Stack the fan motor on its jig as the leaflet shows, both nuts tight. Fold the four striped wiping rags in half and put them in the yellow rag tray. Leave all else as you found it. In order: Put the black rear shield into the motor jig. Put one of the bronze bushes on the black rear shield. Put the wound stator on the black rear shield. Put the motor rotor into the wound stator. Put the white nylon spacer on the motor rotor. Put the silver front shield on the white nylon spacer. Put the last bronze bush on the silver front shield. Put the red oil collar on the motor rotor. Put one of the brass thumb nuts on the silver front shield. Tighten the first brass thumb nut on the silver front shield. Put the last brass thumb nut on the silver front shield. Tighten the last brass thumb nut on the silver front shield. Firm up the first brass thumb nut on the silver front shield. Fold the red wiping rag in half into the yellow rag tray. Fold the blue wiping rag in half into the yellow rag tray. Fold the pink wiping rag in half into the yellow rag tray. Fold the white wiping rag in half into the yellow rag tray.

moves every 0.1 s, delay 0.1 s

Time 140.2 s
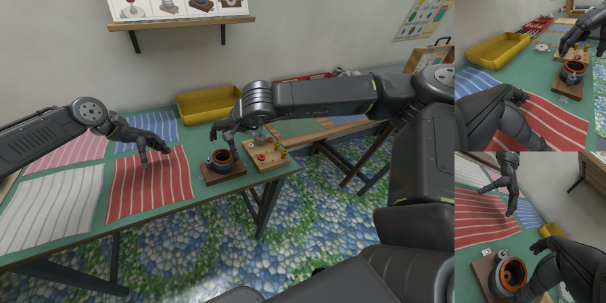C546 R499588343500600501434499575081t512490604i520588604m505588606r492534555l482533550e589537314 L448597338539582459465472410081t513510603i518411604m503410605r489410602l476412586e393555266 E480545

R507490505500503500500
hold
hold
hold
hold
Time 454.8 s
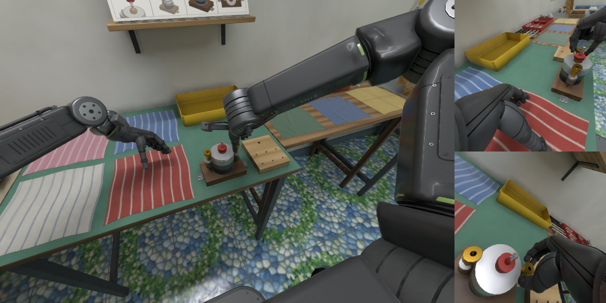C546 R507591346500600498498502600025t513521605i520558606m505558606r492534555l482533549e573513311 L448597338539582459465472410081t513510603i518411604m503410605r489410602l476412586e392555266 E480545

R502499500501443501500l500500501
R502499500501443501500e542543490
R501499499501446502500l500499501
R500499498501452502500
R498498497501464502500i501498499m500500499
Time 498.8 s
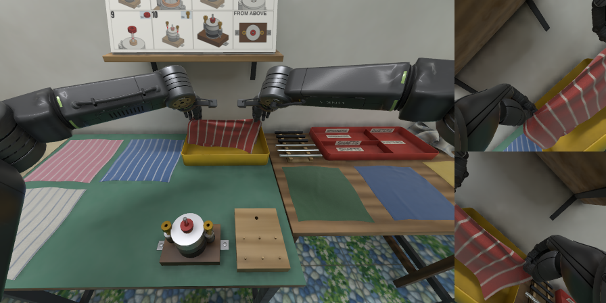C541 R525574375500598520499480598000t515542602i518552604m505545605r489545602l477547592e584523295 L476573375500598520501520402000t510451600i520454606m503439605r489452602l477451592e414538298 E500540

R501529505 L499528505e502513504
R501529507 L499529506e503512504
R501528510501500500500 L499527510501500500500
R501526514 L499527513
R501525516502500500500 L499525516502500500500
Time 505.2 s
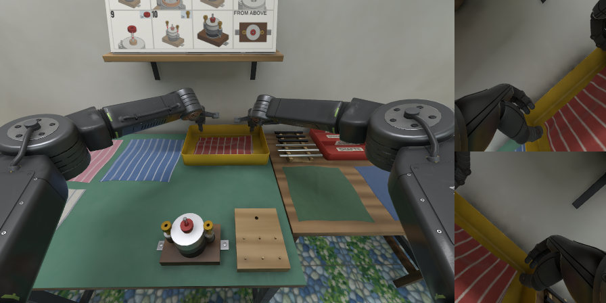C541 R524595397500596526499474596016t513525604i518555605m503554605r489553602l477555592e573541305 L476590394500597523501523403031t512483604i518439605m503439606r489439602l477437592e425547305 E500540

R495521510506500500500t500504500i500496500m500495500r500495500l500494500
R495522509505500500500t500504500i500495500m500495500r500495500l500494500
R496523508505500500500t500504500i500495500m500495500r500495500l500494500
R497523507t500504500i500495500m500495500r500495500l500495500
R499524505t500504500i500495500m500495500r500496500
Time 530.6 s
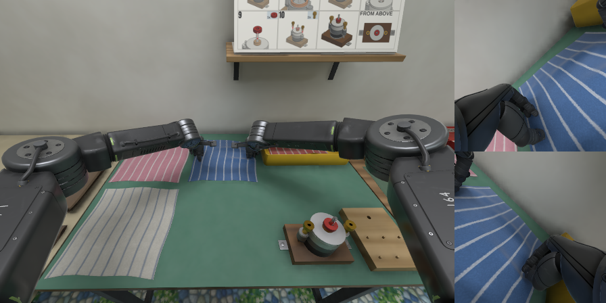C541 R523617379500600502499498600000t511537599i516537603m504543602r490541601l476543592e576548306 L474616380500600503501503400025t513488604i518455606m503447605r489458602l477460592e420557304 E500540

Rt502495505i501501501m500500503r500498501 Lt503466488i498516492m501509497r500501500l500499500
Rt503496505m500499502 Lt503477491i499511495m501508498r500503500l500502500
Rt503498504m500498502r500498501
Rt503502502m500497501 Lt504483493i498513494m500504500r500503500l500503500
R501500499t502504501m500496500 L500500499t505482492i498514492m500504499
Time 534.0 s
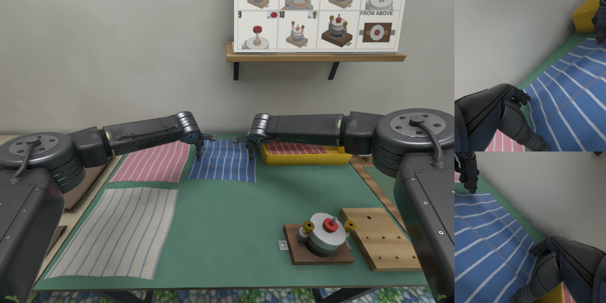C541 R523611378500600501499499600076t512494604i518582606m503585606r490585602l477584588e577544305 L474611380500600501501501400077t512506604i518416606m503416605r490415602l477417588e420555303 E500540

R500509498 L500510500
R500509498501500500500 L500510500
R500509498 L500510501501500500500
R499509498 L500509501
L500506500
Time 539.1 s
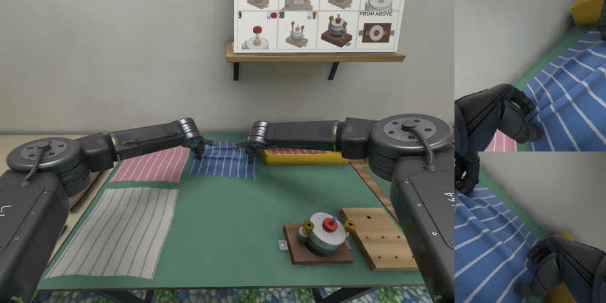C541 R523616378500600502499498600046t513509605i517568606m503568605r490568602l476570592e577547306 L474616381500600502501502400031t513483605i518441605m504439605r490445602l477444592e421558304 E500540

R500501500t500505500i500494500m500494500r500495500l500494500 L500501500t503472489i500515495m500509497r500502500l500502500
Rt500501500i500494500m500494500r500495500l500494500 Lt502481492m500507498r500503500l500503500
Ri500494500m500495500r500495500l500494500 Lt501488495i499509497m500505499r500504500l500504500
Rt500501500i500494500m500494500r500495500l501495500 Lt501488495i499510497m500505499l500503500
Ri500494500m500494500r500495500l501495500 Lt501487494i499512497m500506499r500503500l500503500
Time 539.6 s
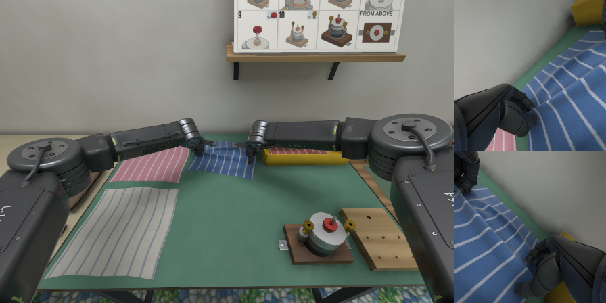C541 R523616377500600502499498600038t513509605i517559606m503560606r490560602l476560592e577547305 L474617381500600502501502400001t514462600i518449603m504447603r490448602l477446592e421558304 E500540

Ri500494500m500494500r500495500l500495500 Lt501486494i499513496r500503500l500503500
Ri500494500m500494500r500495500l500495500 Lt502485493i499514495m500506498l500503500
Ri500494500m500493499r500495500l500495500 Lt502484492m500507498r500503500l500503500
Ri500494500m500498499r500495500l500495500 Lt502484492i500515495
Ri500493500r500495500l500495500
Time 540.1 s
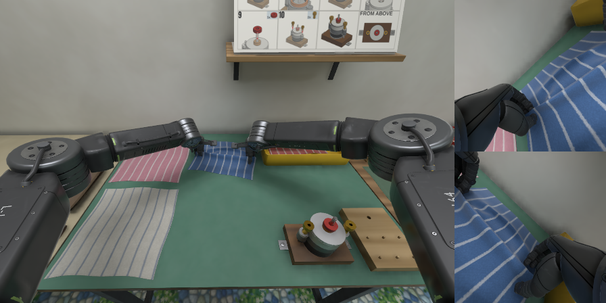C541 R523616378500600502499498600031t513510605i517550606m503555606r490553602l477552592e577547305 L474616381500600502501502400000t514462601i516449605m503449604r490452602l477451592e421558304 E500540

Ri500493500r500495500l500495500 Lt502483491r500502500l500501500
Ri500492499r500495500l500495500 L500501499t502482491i500516494m501507497r500502500l500502500
Rt500505500i500494498m500499500r500494500
Rt500516498i499493497m500496499l500497500
Rt501527494i499490495m500493497 Lr500502500
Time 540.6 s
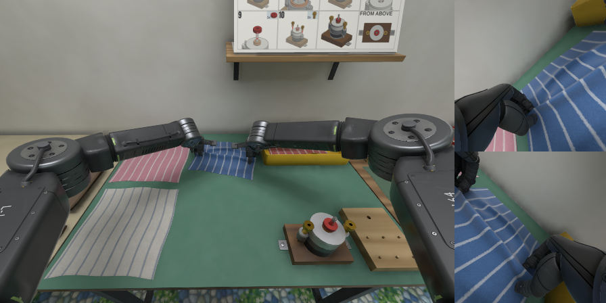C541 R523616378500600502499498600024t513511605i518541605m503554605r490545602l476545592e577547305 L474616381500600502501502400000t514462601i517449605m504450604r490454603l476453592e421558304 E500540

Rt503535489i498486493m501491496r500498500 Li500517493m500508497
Rt503527490i498487493m501492497r500497500l500497500
Rt503523491m500494499r500496500l500497500
Ri497486493m500496500 Lt501481490
Rt504522491m500496500l501498500
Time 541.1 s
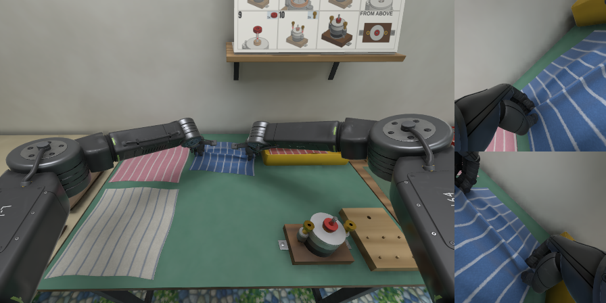C541 R523616377500600502499498600000t512528602i518537604m504544602r490541603l476542592e577547305 L474616381500600502501502400000t515462601i519450605m503450605r490455603l476454592e421558304 E500540

Rt504523490m500495499
hold
Rt504524490m500496499
Rm500496499
R501499499 L501500499
R501496499t504524489m501495499 L501497499
R501493500m501495498 L501494498
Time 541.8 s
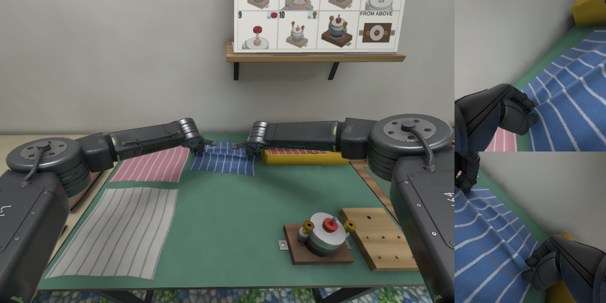C541 R523616377500600502499498600000t512530603i518538604m503540603r490539603l477540592e577547305 L474616381500600502501502400000t515462601i519450605m503450605r490455603l476454592e421558304 E500540

R500488500t504524489 L501489498
R500485500 L500485498l500501500
R500483499 L500483498
R500483499 L500483498
R500483500 L500483498
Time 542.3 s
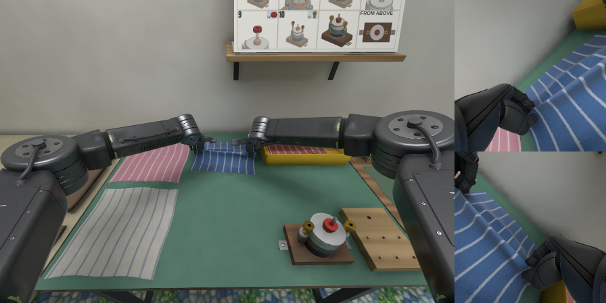C541 R523612378500600502499498600000t512530603i518538604m504540603r490539602l477540592e577545305 L474612381500600502501502400000t515462601i520450605m503451605r490455603l476454592e420556303 E500540

R500484500 L500484498
R500486500t504524489 L500486498
R500490499 L500490498
hold
R500497499
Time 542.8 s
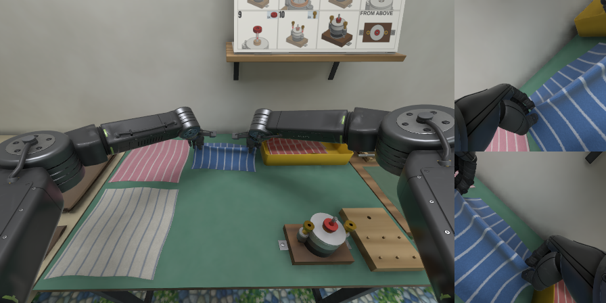C541 R523607378500600502499498600000t512530603i518539604m504540603r490539602l477540592e578543304 L474607381500600502501502400000t515462601i520450605m503451605r490455603l476455592e419554303 E500540

hold
hold
R500493499501500500500 L500493498501500500500
R500487499502500500500 L501486497502500500500
R501477499504500500500 L501477496504500500500
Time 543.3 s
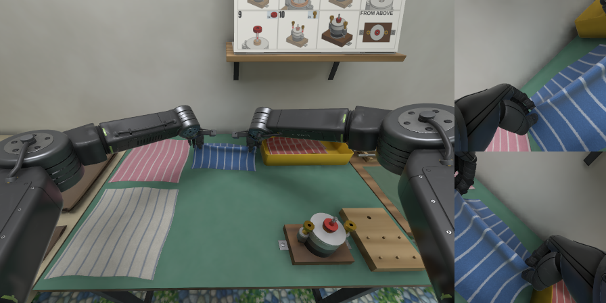C541 R523606378500600502499498600000t512530603i518539604m504540603r490539602l477540592e578542304 L474606380500600502501502400000t515462601i520450605m503451605r490455603l476455592e419554303 E500540

R501471499505500500500 L501470495505500500500e494485496
R501466499505500500500 L500466493505500500500
R501464499505500501500 L500464492505500500500
R501464497505500501500 L501464491505500500500
R501464496506500500500 L501463491505500500500
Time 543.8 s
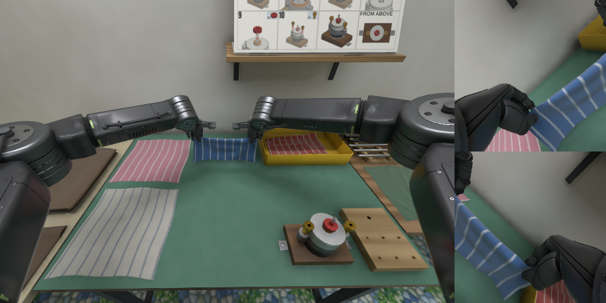C541 R523595378500600508499492600000t512530603i518539604m504540603r490539602l477540592e580537302 L474594379500600509501509400000t515462601i520450605m503451605r490455603l476455592e417549302 E500540

R501464494506500500500 L501464489506500500500
R502464494506500500500 L501464488506500500500
R502464492506500500500 L501465486506500500500e493483493
R502465492506500500500 L502465487506500500500
R501470492505500500500 L502470488505500500500
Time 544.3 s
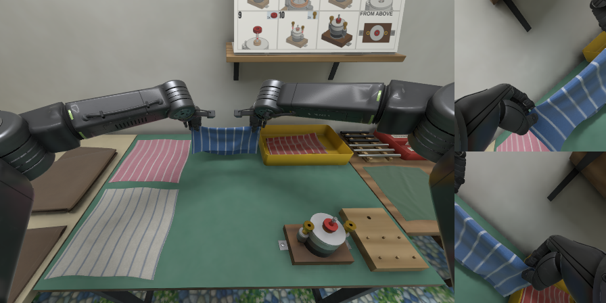C541 R523581377500599516499484599000t512530603i518539604m504540603r490539602l477540592e583531299 L474581375500599516501516401000t515462601i520449606m503451605r490455603l476455592e413543299 E500540

R501477494504500500500 L502477490504500500500
R501485496 L501485494
hold
hold
hold
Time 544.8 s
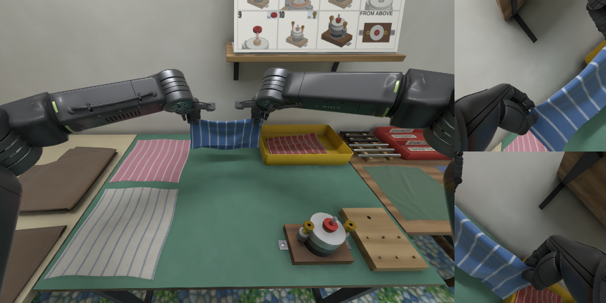C541 R524574375500598520499480598000t512530603i518538604m504540603r490539602l477540592e585528297 L475574373500598521501521402000t515462601i520449606m503451605r490455603l476455592e412539298 E500540

L500499498
hold
hold
hold
hold
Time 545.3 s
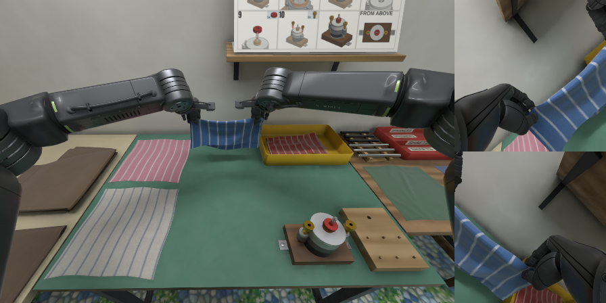C541 R524573375500598521499479598000t512530603i518539604m504540603r490539602l477540592e585527297 L475573372500598521501521402000t515462601i520449606m503451605r490455603l476455592e412539297 E500540

hold
hold
hold
hold
hold
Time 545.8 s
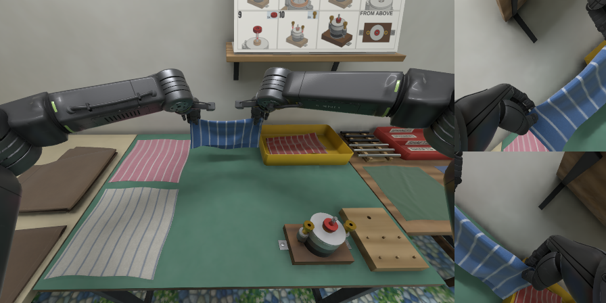C541 R524573375500598521499479598000t512530603i518539604m504540603r490539602l477540592e585527297 L475573372500598521501521402000t515462601i520449606m503451605r490455603l476455592e412539297 E500540

hold
B500497500
B500489500
L501499499 B500478500
B500466500
B500455499
B501446499
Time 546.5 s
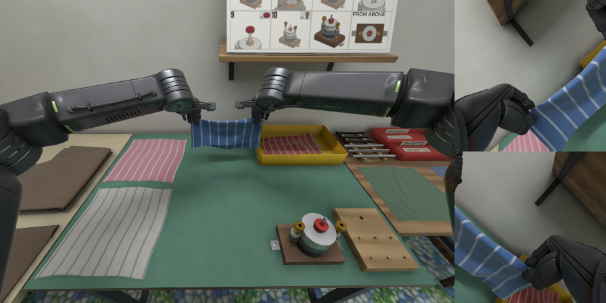C541 R525573375500598521499479598000t512530603i518539604m504540603r490539602l477540592e586527297 L476573373500598521501521402000t515462601i520449606m503451605r490455603l476455592e413539297 E500540

B501440499
B500435499
B500433499
B500432499
B501434499
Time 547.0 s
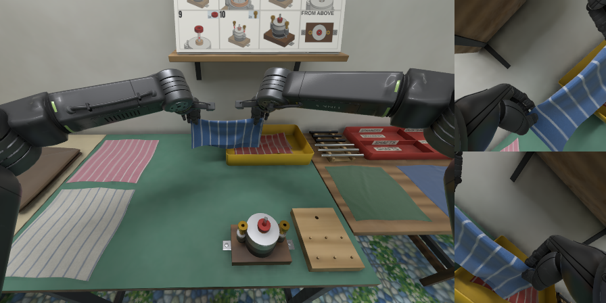C541 R524573375500598520499480598000t512530603i518539604m504540603r490539602l477540592e585527297 L475573372500598521501521402000t515462601i520449606m503451605r490455603l476455592e412539297 E500540

B501438499
B500445499
B500454500
B500464500
B500475500
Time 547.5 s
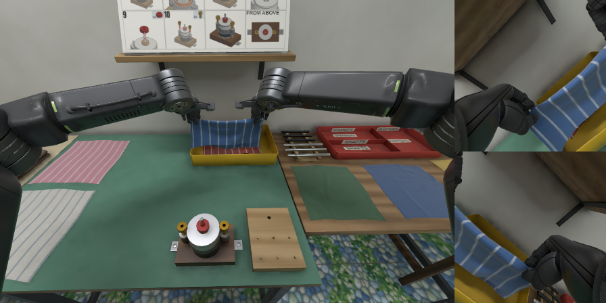C541 R523574375499598520499480598000t512530603i518539604m504540603r490539602l477540592e583527297 L474573372499598521501521402000t515462601i520449606m503451605r490455603l476455592e411539297 E500540

B500486500
R497499499
hold
hold
hold
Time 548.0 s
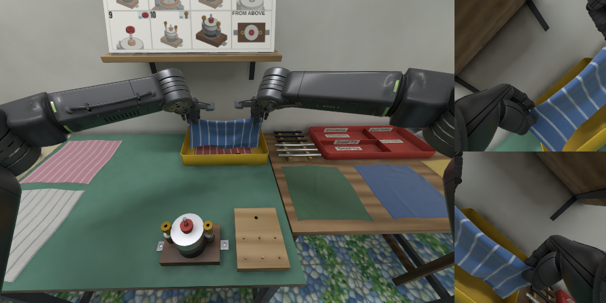C541 R523573375500598520499480598000t512530603i518539604m504540603r490539602l477540592e584527297 L475573373500598521501521402000t515462601i520449606m503451605r490455603l476455592e411539297 E500540

hold
hold
R500504501 L500504501
R500509503 L500509503
R501516506 L501516505
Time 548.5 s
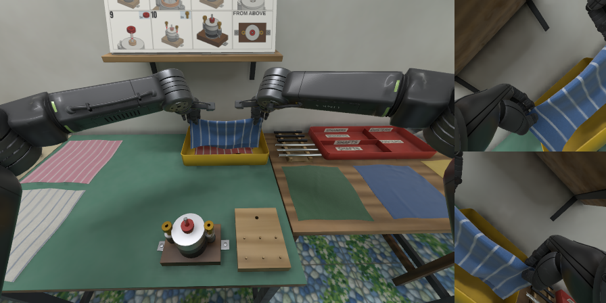C541 R524573375500598521499479598000t512530603i518539604m504540603r490539602l477540592e584528297 L475573373500598521501521402000t515462601i520449606m503451605r490455603l476455592e412539297 E500540

R502522507 L501522506
R502526507 L501526506
R501527506501499500500 L501527506
R500528507 L500528507501500500500
R500526510 L500526510
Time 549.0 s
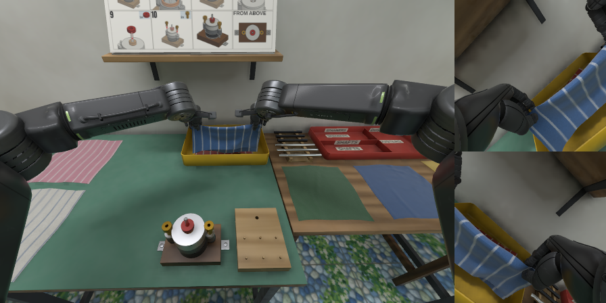C541 R524582378500598520499480598000t512530603i518539604m504540603r490539602l477540592e584532299 L475582375500598520501520402000t515462601i520449606m503451605r490455603l476455592e413543299 E500540

R500525514501500500500 L500525514
R500523517502500500500 L500523516502500500500e512511508
R500522518 L500522518
R500521519502500500500 L499521519
R500520519502500500500 L500521519502500500500
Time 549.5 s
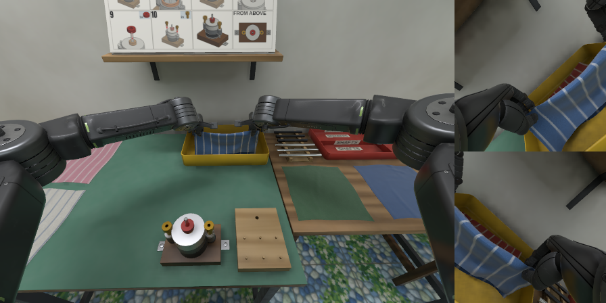C541 R524592384500598522498478598000t512530603i518539604m504540604r490539602l477540592e581538302 L475591381500598522501522402000t515462601i520449606m503451605r490455603l476455592e415548301 E500540

R500521520502500500500 L499520520
R500520520503500500500 L500519520503500500500
R499520520 L500519520
R500519520 L500519521503500500500
R499519521502500500500 L500519520
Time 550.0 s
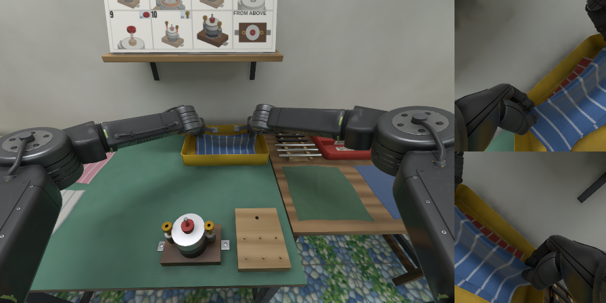C541 R524600392500597524498476597000t512530603i518539604m504540603r490539602l477540592e576544305 L475599389500597524501524403000t515462601i520449606m503451605r490455603l476455592e420553303 E500540

R500519521502500500500 L499519521
R499518521 L499519521
R500518522 L499518522
R500517521 L499517521
R500514518 L500514518
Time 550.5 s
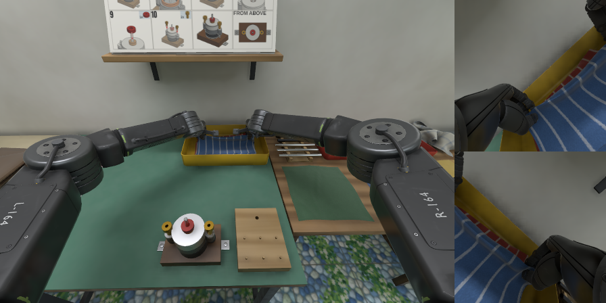C541 R524607401500597525498475597000t512530603i518539604m504540603r490538602l477540592e568551308 L475607398500597525501525403000t515462601i520449606m503451605r490455603l476455592e427558306 E500540

R500511513 L500511514
R500507508 L500506508
hold
L500501500501500500500
hold
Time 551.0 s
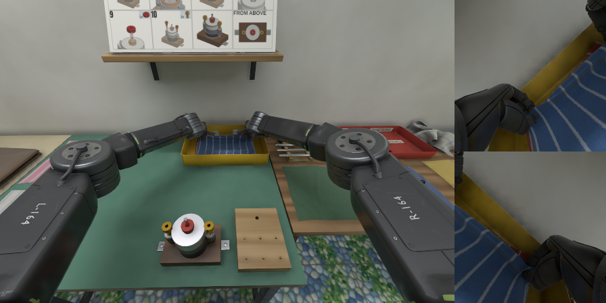C541 R524612406500597525498475597000t512530603i518539604m504540603r490538602l477540592e562557309 L475612403500597525501525403000t515462601i520449606m503451605r490455603l476455592e433562307 E500540

R500499498
hold
hold
Rt503516494i498493497m500501500r499505501l499505501 Lt500490495i497511496m500503498r499497500l500496500
Rt502500500i500512502m500513502r499512501l498516501 Lt498507501i498498499m500494500r500492499l500489501
Rt501488501i500520501m500518501r499520501l499522500 Lt497519503i498490500m500489500r500484499l501487500
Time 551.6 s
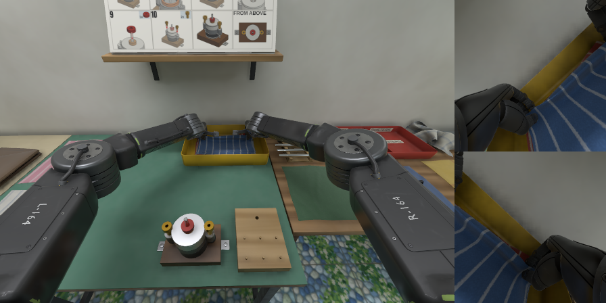C541 R524612406500597526498474597000t511530603i518539604m504540604r490539603l477540592e561557309 L475612403500597526501526403000t515462601i519449606m503450605r490455603l476454592e433562307 E500540

Rt502485501i501523500m500516500r499521501l500517500 Lt498522503i500488500m500488500l500488500
Rm500512500r501513499l501508499 Lr500490500l501493499
Rt500494501i500508499l501505499 Lt500508501i500496500m500497500l500494500
Rl501503499 Lt500502500
R500498498 L500498498l500497500
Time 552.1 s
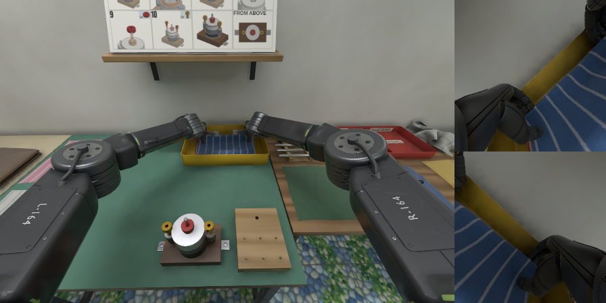C541 R524612406500597526498474597032t513517604i518562605m504561605r489562603l476561592e561557309 L475612403500597526501526403033t513483604i518438605m503438605r489439602l477439592e433562307 E500540

R500494499 L500494499t500499500
R500488499 L500489499e502493500
R500481499 L500482500
R500475499 L500476500
R501472497 L500472498
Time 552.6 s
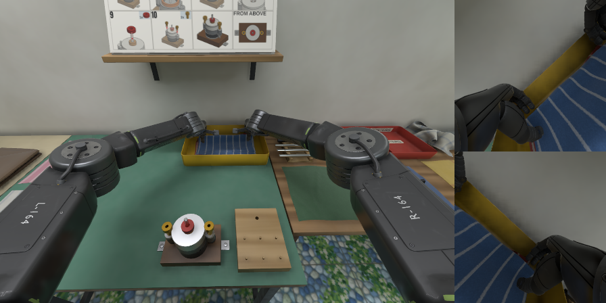C541 R524610407500597526498474597032t513517605i518562605m504562605r490562602l477563592e562556309 L475610404500597526501526403032t513483604i518438605m503438605r489438602l477436592e433561307 E500540

R501470494 L500471496
R501472488499500500500 L500473491499500500500
R501474483498500500500 L500474487498500500500
R501477479 L501476483
R501479477497500500500 L500477481497500500500
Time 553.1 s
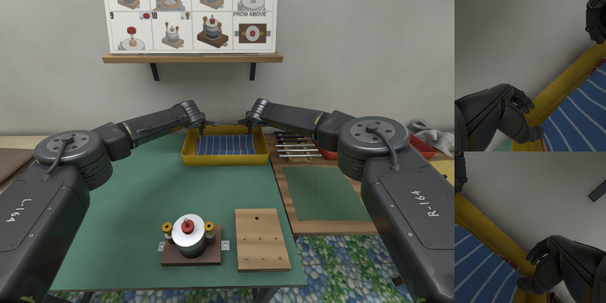C541 R524600405500597525498475597032t513517605i518562605m504562605r490562602l477563592e565549308 L475600402500597525501525403032t513483604i518438605m503438605r489438602l477436592e430556307 E500540

R501479476 L500478479e488483496
R500480476497500500500 L500479479497500500500e489484496
R501483479 L500482482
R501486483498500500500 L500486486498500500500
R501492489498500500500 L500492491
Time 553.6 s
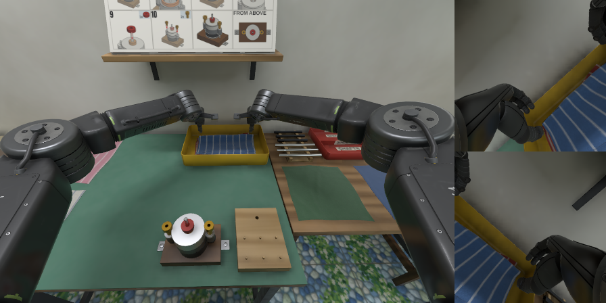C541 R524591396500597523498477597032t513517605i518562605m504562605r490562602l477563592e573542305 L475591395500597522501522403032t513483604i518438605m503438605r489438602l477436592e425549305 E500540

hold
L500497497
hold
hold
hold
